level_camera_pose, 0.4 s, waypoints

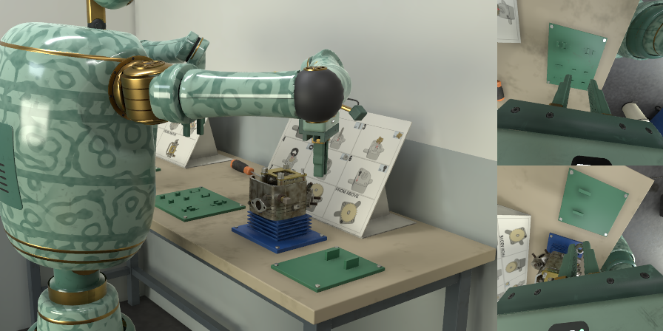R 154 402 1470, 0 100 0, -38 0 -93, 12. L -140 394 1813, -1 100 1, -81 0 -58, 30. Base. Camera 606, 0 26 97, 100 -1 0
R538601618500600500462500407012 L465599703499600501419500442030 B500500500

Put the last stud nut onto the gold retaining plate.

R535600635500600501537501407000
